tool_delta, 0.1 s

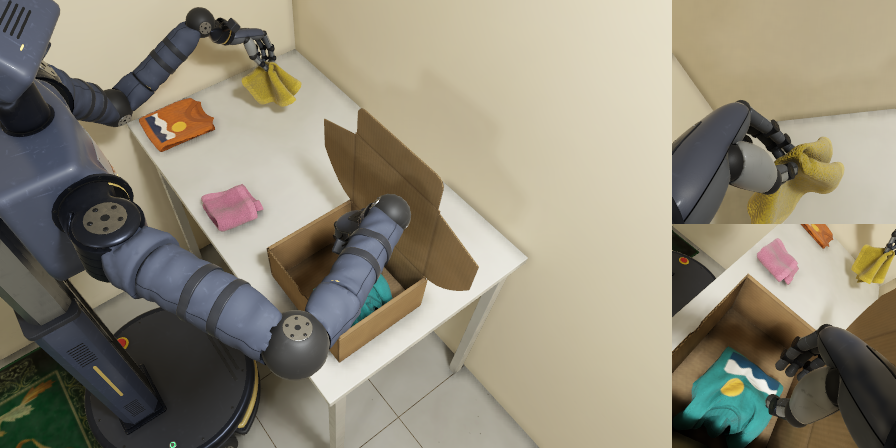R 35 965 619, 8 99 -11, -61 14 78, 30, tips 15 24 124, 21 69 126, 4 70 125, -13 70 121, -28 72 109. L -190 960 1247, 42 89 -19, -59 10 -80, 7, tips 14 -35 124, 21 -57 126, 4 -58 125, -13 -51 121, -27 -53 109. Base. Camera 1933, 0 81 59, 100 0 0

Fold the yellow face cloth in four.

R500500500t500500500i500500500m500501500r500500500l500500500 L491488498500500500493t502488496i499508497m500503499r500501500l500500500 B500500500
